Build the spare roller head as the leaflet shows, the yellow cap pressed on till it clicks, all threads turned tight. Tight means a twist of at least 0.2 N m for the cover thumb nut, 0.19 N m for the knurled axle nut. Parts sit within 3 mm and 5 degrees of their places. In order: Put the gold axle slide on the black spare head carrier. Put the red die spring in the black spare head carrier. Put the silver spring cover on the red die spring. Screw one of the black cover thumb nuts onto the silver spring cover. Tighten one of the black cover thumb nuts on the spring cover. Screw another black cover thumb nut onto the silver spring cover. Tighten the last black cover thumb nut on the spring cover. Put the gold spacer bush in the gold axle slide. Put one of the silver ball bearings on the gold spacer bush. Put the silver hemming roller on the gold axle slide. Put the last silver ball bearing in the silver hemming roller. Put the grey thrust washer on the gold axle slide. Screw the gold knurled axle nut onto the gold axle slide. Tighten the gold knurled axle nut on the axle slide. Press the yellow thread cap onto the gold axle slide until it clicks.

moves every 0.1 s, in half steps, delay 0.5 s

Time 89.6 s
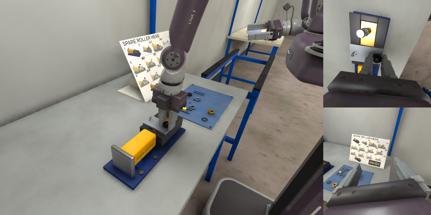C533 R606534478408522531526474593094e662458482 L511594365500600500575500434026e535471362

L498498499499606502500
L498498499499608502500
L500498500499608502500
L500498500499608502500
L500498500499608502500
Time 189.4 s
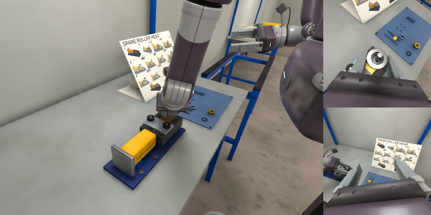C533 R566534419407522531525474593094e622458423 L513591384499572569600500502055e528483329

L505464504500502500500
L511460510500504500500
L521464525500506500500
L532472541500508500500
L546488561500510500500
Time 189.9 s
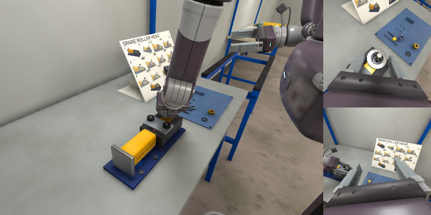C533 R566534419407522531525474593094e622458424 L513589384499572570600500502064e529482329

L557504578500512500500
L563518585501516498500
L565530585501516498500
L564540583502516501500
L559546579502516501500
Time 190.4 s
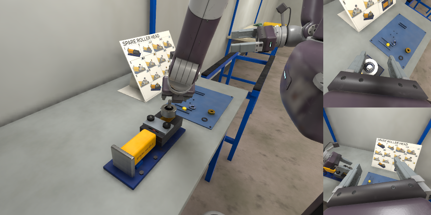C533 R566534419407522531525474593094e622458424 L519580391502572569600501497064e533474331

L555550571501514498500
L547554559500510500500
L530546534502506501500
L511536510
L501526498
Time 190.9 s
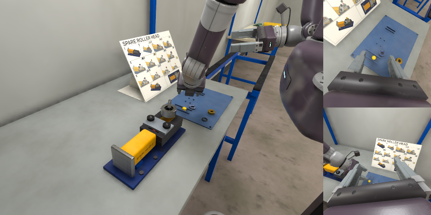C533 R566534419408522531525474593094e622458423 L536589415512572568598500482064e541483346

L499524496
L499516497
hold
L499500497
hold
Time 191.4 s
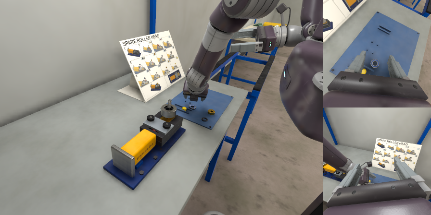C533 R566534419407522531525474593094e622458423 L545601427517572567597500476064e545499355

hold
hold
hold
L501510496500500500479
L501522496
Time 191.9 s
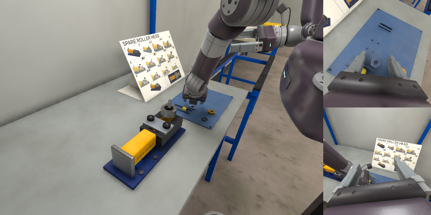C533 R566534419407522531525474593094e622458423 L545604427517572567597500476064e545502355

L501522496
L499516496
L499510496
L501504498
L501500498
hold
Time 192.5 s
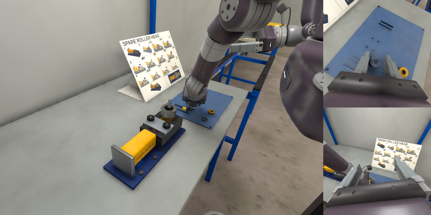C533 R566534419407522531525474593094e622458423 L545608426517572567597500476043e545505355

hold
L501498498500500500478
hold
hold
hold
hold
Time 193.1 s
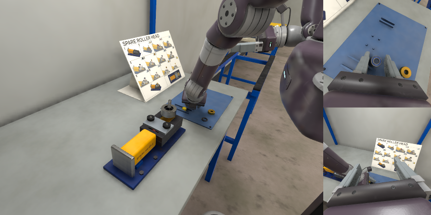C533 R566534419407522531525474593094e622458423 L545610426517572567597500476043e545508355

hold
L499492496
L499482496
L496468492500498500500
L492458487500496500500
L481446470500492500500
L465432451500488500500
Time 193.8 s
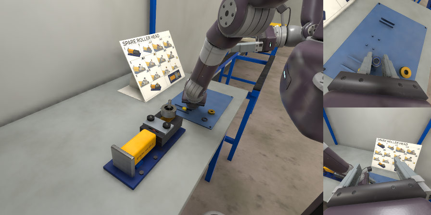C533 R566534419407522531525474593094e622458423 L545610426517572567597500476031e545508355

L455426437500486500500
L451430431500484500500
L449436428500482500500
L446440425501480498500
L445444423500480500500
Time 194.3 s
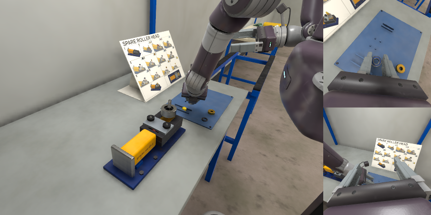C533 R566534419407522531525474593094e622458423 L541599421513572568598500481031e545498352

L442448419498482499500
L443458422498484499500
L449472430500488500500
Re501500498 L463486448500492500500e478478477
L480498472498494499500
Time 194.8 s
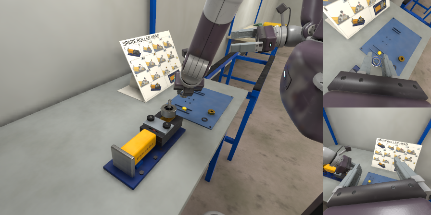C533 R566534419407522531525474593094e622458424 L527580402501571570600500498031e541478338

L491506488
L497508497
L500506500
L501504498
hold
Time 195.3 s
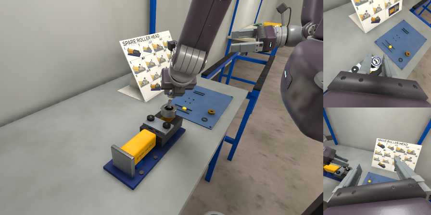C533 R566534419407522531525474593094e622458423 L514572385494572569600500509031e536467326

hold
hold
hold
hold
hold
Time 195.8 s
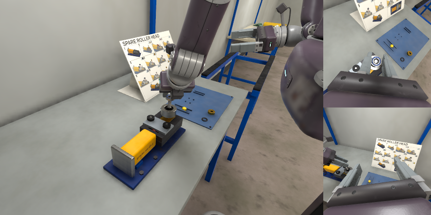C533 R566534419407522531525474593094e622458423 L513574384493572569599500510031e534468327

L501500498
L500502500
L499506502
L500508500
L501508498
L501510498
L501510498
L501510496
L501510496
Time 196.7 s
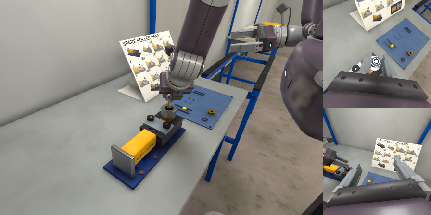C533 R566534419407522531525474593094e622458423 L513576385493572569599500510031e534469327

L501508498
L501508498
L501510498
L499510497
L499508497
